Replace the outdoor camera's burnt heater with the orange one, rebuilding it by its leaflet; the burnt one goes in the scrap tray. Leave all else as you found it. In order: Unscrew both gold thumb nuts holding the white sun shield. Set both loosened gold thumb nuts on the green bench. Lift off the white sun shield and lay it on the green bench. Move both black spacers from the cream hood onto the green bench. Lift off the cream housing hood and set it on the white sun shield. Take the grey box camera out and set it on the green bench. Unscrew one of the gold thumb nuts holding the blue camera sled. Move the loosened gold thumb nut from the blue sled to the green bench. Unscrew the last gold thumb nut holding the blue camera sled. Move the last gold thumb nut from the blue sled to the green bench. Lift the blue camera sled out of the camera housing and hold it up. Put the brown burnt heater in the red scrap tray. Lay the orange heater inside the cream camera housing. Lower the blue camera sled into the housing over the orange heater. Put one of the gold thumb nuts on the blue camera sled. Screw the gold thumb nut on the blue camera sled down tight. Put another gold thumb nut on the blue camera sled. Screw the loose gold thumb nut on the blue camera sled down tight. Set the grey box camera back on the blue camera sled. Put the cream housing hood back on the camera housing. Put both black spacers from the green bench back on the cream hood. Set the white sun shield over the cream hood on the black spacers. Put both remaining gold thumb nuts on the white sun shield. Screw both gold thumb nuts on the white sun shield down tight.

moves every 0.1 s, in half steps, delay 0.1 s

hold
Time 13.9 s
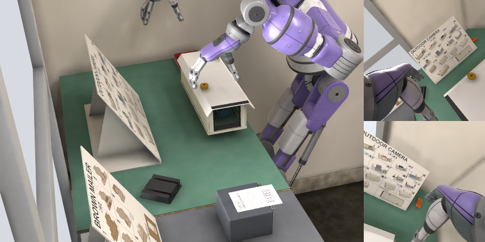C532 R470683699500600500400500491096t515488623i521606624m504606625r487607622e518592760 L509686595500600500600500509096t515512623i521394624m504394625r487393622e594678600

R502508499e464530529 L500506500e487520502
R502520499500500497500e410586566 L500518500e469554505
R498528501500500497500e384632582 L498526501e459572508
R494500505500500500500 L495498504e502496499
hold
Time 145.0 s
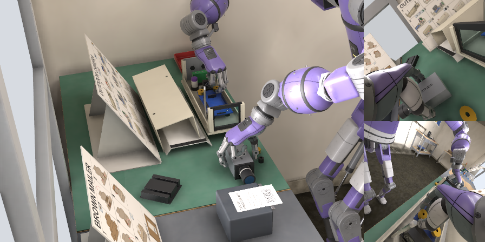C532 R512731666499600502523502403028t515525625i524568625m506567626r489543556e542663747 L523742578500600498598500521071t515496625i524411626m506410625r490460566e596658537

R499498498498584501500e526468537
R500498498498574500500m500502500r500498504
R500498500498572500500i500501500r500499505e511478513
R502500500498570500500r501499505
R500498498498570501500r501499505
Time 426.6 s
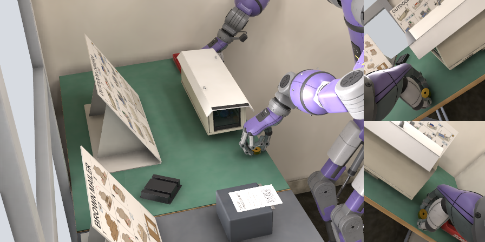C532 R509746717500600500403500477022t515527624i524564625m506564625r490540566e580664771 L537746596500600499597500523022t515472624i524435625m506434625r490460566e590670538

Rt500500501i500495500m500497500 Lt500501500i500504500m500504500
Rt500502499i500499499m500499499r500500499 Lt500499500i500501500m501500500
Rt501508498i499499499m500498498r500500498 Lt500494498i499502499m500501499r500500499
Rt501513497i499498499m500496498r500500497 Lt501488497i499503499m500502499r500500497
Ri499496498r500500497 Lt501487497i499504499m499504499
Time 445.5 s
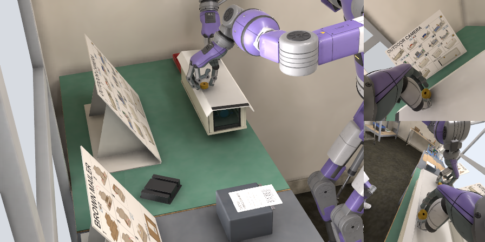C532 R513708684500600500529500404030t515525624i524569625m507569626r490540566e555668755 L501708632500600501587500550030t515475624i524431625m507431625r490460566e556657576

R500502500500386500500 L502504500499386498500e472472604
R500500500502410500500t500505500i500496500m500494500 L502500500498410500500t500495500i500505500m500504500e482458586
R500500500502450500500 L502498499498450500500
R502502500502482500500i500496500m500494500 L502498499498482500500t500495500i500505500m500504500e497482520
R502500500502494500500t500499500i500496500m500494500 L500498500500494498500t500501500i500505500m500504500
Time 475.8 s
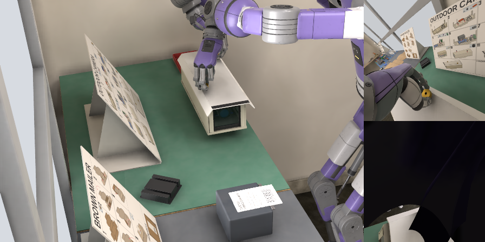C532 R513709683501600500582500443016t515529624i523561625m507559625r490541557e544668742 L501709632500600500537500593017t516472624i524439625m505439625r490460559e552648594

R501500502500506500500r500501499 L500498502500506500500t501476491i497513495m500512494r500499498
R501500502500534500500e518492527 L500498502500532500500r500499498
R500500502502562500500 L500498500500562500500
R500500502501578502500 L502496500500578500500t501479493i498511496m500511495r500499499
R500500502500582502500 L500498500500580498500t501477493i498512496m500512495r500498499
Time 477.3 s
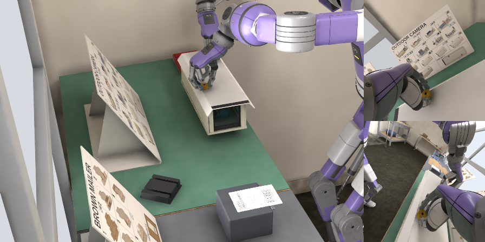C532 R512709683500600500511500401014t512530623i524561625m505557625r490543556e558666758 L501709632500600500595500532016t513471624i525441625m506440625r490456555e558645573

R506500501500540500500 L502498500500538500500t503484495i498508498m500508497
R508500502500568500500 L502498500502566500500e524500450
R508500502500582500500 L502500500502580500500t503482495i498509497m500509496
R505500503500584500500t514525491i496484494m500489494 L502500500500582500500
R503500503500584500500 L501500502500584500500t502480493i497511495m500510495e524504460
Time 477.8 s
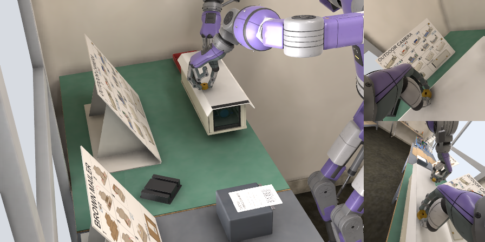C532 R513709683500600500465500406015t512530623i525560625m505561626r490543556e566663764 L501709632500600500599500486017t514471624i524440625m506440625r490456555e563646563

R501500504500582500500t512524491i496486495m500484493 L501500502500580500500t502478492i497513495m500512494
R501500504500582500500 L502500500500580500500t503476491i497514495m500513494
R503502503500582500500 L502500500500578500500
R508502502500584500500t514524491i497483493m500487493 L502500500500580500500
R508500502500582500500e463512475 L504500501500578500500
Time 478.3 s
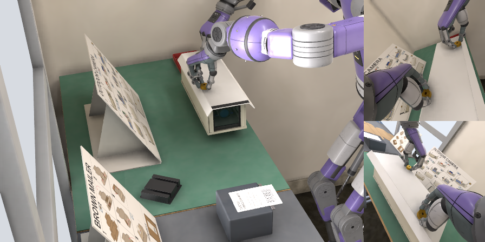C532 R513709684500600499409500458015t515531623i524562626m505560626r490543556e566664764 L501709632500600500560500420016t515471624i524439625m505440625r490456555e565651559

R503500503502562500500 L503498503500560500500
R503500505502544499500t508523492m501483493 L503498503500542500500
R503500505502532499500 L503498503500530502500t500481493i498512495m500510495
R503500505502530500500 L504498501500528502500t500483495i498511496m500509496
R505502505500530500500 L504498501500528500500t500480493i498512495m500510495
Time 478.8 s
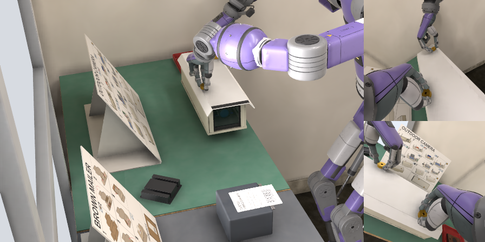C532 R513709684500600500400500493017t515530624i525561625m507562626r490543556e559666758 L501709632500600501528501404016t515471624i524439625m505440625r490456555e563658563

R507502504500530498500 L504500501498528500500t500482494i498510496m501509496
R508502502502530499500 L504500501498528500500
R508502502502530499500 L504498501500528500500t501480493i498511496m500510495
R508502502500530498500 L504498501500528500500t501477492i498512496m499512495e489500522
R507502504500528498500t503523491i497485494m498482490 L504498501498526500500t501476492i498513496
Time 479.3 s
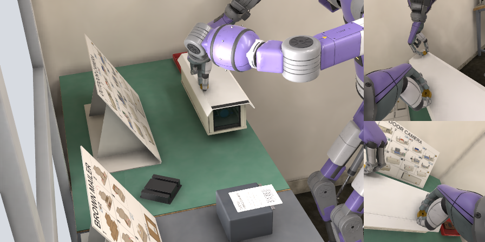C532 R513709684499600499402500518016t520531624i524561625m508562627r490543556e553669753 L501709633500600501504501400017t515471624i523440625m506440625r490456555e560660568

R507502504502528499500 L504498501498528500500
R509502506502526499500 L504498501500524500500i498513495
R509502506502518499500 L504498501500516500500
hold
Rt504522491i496486495m496479490
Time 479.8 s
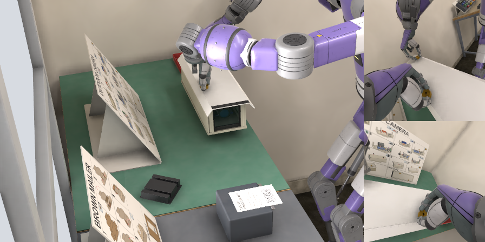C532 R513709683499600499407499536016t517531624i525560625m509564627r490543556e550671749 L501709633500600501485501401016t516471624i524440625m505440625r490456555e557660573

hold
Lt500483495i498509497m500508497
Rm502484493 L502500499498498501500t500495499i499503499m500502499
L502500499498496501500t500501500i500499500m500499500
L503500497500494500500t500501500i500499500m500499500
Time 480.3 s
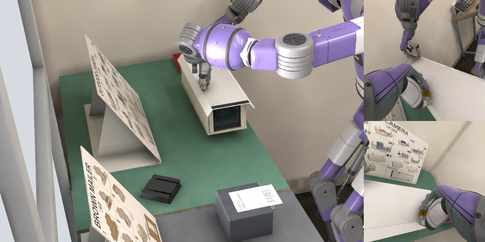C532 R513709683499600499407499536014t518532623i525562625m504560626r490543556e550671749 L501709633500600500486500401018t516472624i524439625m505440625r490456555e558660572

Rt502521492i496485494 L503500497500484500500t500502500i500498500m500498500
L500500498500448500500t500502500i500498500m500498500
Rt500522492i496484494m500485493 L500500498498412500500t500504500i500494500m500494500r500501502e534470434
L502498499500404500500t500502500i500493500m501493500r500501505e534444440
L502498500501408502500i499494500m501495500r500501505
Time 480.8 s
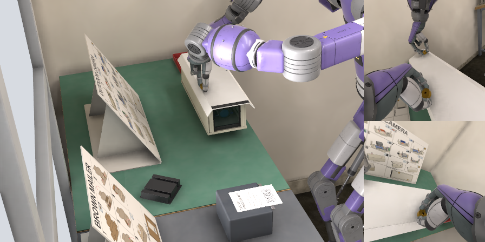C532 R513709684499600500407499536015t518532623i524562626m505561626r490543556e550671749 L501710632500600499528499404027t515476624i524433625m505434625r490457556e563655562

L501498502501416502500i500498500m501498500r500501505
Rt500521492i497482493 L503498503502422500500i500501500r500501505e508434500
L503496503502426500500r500501504e501438515
L503498503502422500500r500501504
L501498502502414500500r500501502e486472532
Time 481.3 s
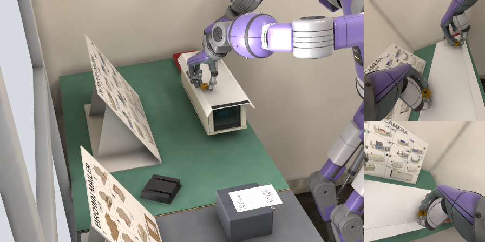C532 R513709684499600500407499537014t518532623i526562625m505560626r490543556e550671749 L502709632500600500588500452030t515476624i524431625m506431625r490459565e565640561

Rt499521493 L500500500500406500500
L498498501500400500500e469488563
L500498502500390500500
Rt498521492 L500498502500386502500e463500590
L501500502500386500500
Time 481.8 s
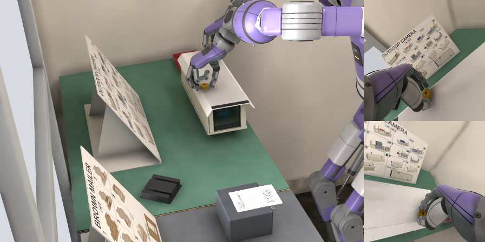C532 R513709684499600500407499537014t518532624i526562625m505560626r490543556e550671749 L501709632500600500595500530030t515476624i524431625m506431625r490460566e558637577

L501500502500386500500e469516598
L503500503500390498500t500499500i500503500m500502500
L505500503499424498500t500496500i500505500m500505500
L504500501499466498500i500505500
L502500500500490500500t500496500i500505500m500505500
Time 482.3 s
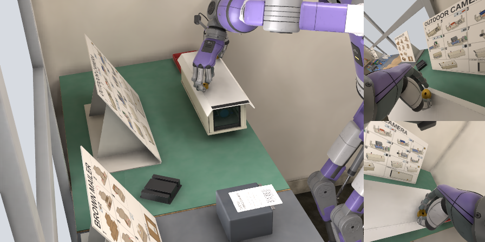C532 R513709684499600500407499537014t517532624i526561625m505560626r490543556e549671749 L501709632500600500541500591023t515473624i524435626m506435625r490460566e552642595

Rt497521492 L502500500500494500500t500501500i500505500m500505500
Li500506500m500505500e498514500
L502500500500496500500i500501500m500505500
Lt500496500i499503499m500502499
Lt501485497i498508497m500506497r500500498
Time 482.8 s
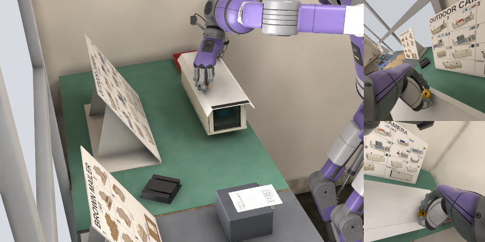C532 R513709684499600500407499537014t517532624i526561625m505560626r490543556e550671749 L501709632500600500537500593021t515475624i524439626m506440626r490460566e552644595

Lt502476493i498512496m500510495r500500497
Lm500510495
L501498502500504500500t502481494i498512496r500500497
Rt496521492i495483493 L501498502500528500500m499510496r500500497
L500498502500558500500
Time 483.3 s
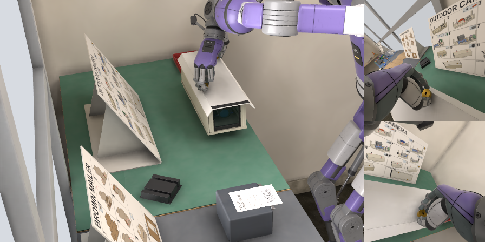C532 R513709684499600500407499537014t517532624i526561625m505560626r490543556e550671749 L501709632500600500540500592017t515471624i524439626m506440625r490459562e552643593

L500498502500576500500t502479493i498514495m499511495r500500497
L501498502500582500500t501477492i498515494
L501498504500584500500t500474491i497517494m500510495r500499497
L501498502500582500500t497475491e524492432
L501498504500582500500r500499498
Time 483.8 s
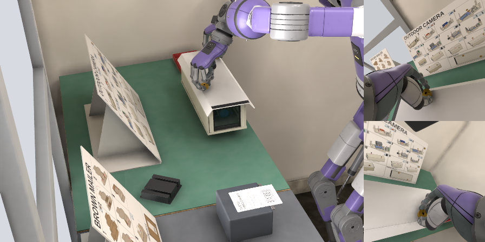C532 R513709684499600500407499537014t516532624i526561625m505560626r490543556e550671749 L501709632500600500592500540014t520470624i524439626m505442625r490459557e557641577

L501498504502580500500t495476491r500499499e529494437
L501498504502562500500
L501498504500544500500
R505502503500500498500 L501498506500532500500t493476491i497518493r500499499
L501498506500528500500
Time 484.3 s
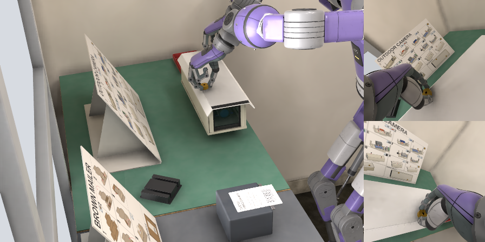C532 R513709684499600500407499537014t516532624i526561625m505560626r490543556e550671749 L501710632500600499600500491014t521470624i524438626m505444624r490457556e562641566

R501500502500500500500 L501498502500490500500t491476491m501508496
hold
hold
Rt496522492 Lt491476491
L501500502
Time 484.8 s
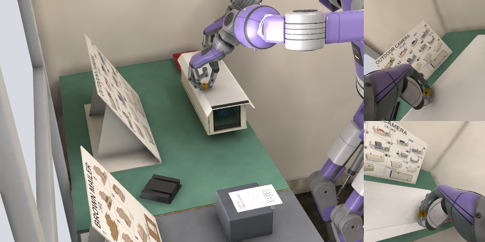C532 R513709684499600499407499537015t515531624i525561625m505560626r490543556e550671749 L501709632500600499600500495014t519470624i525439626m505443625r490457555e562641567

R502500500500500500500
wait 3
R500500500500500500500
Lt492476490i496517494m501508496
hold
hold
R502500500500498500500t498517494i497488496m500489495 Lt493481493i496513495m500506497
R504498501t499506499i499496499m501496499 Lt497494499i499504499m500502499
R504498501500496498500t500499500i500501500m500501500 L501498504t500501500i500499500m500499500
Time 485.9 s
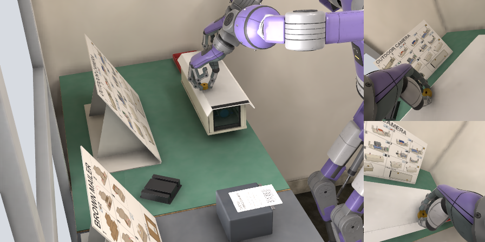C532 R513709683499600499407499538015t514530624i525561625m504560626r490543556e549671748 L501709632500600499600500496016t517471624i525438626m505442625r490457555e562641567

Rt500498500m500501500 Lt500501500
Ri500501499m500501499 L503500505t500501500i500498500m500498500
R500500498t500497500i499501500m500502500 L503500505t499502500i500498500m500498500
Rt500495500i499505499m500507499r500499501 L503500507t499505500i500493500m500492500r500501502
R500496498t500494500i499508500m501510499r500498505 L501496506t499507500i499491499m501487500r500501505
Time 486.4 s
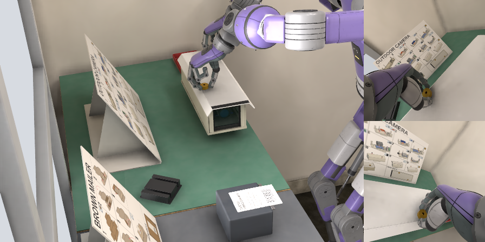C532 R513709683499600500407500536022t514527624i525564625m504564626r490543556e549671748 L501709632500600499600500495021t517473624i526435626m505439625r490457555e562641567

R500482500t501496500i499508500m502510499r500499505 L501480504t499504500i498494499m501487499r500503506
R499466504500498502500i499503501m502503500r500499505 L505464497500498500500t499499500i498500499m501496500r500502507
R500460518500488502500t501494500i499506500m501504500r500499505 L525460479500494500500t499503500i499497500m501496500r500501505
R502460537500476500500t500489500i500510500m500508500r500499504 L546464459500488500500t499509500i500491500m500493500r500500504
R503458556500462498500t500484500i500515500m500514500r500499503 L563466449500484500500t499515500i500485500m500487500e542468450
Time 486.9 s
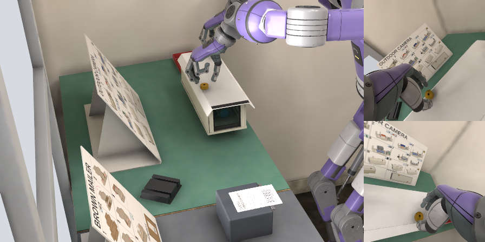C532 R513703686499600499405499531039t515520624i524574625m506575625r490541564e553667753 L505703630500600500600500498037t516479624i524427625m506426625r490460564e565637562

R503454568500454498500t500486500i500513500m500513500 L572466445500484498500t500515500i500485500m500486500
R503452577500450500500 L577466442500484498500t500510500m500491500
R501454574500450500500 L575466442500484498500i500496500
R501456566500456502500 L576464440500484498500
R500464553500464502500 L576466440499484498500e567480450
